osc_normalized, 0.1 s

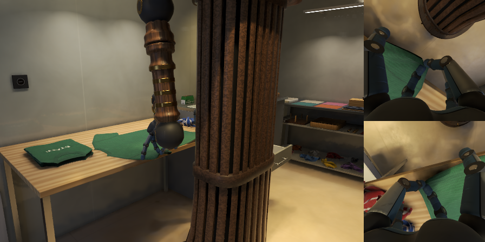R 474 -489 857, 0 0 -100, 86 51 0, 0, tips 0 -10 176, 115 0 177, 2 6 173, -115 0 177. L 345 12 852, 0 0 -100, -100 -2 0, 0, tips 0 11 175, 115 0 177, 0 -8 173, -115 0 177. Base. Camera -663 853 1319, 69 -69 -22, -71 -71 0

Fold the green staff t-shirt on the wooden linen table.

[-0.040, -0.001, 0.005, 0.000, 0.000, 0.000, 1.00, 0.000, 0.000, 0.000, 0.000, 0.000, 0.000, 0.000, 0.000, 0.000, 0.000, 0.000, 0.000, -0.043, 0.000, 0.001, 0.000, 0.000, 0.000, 1.00, 0.000, 0.000, 0.000, 0.000, 0.000, 0.000, 0.000, 0.000, 0.000, 0.000, 0.000, 0.000, 0.000, 0.000, 0.000]
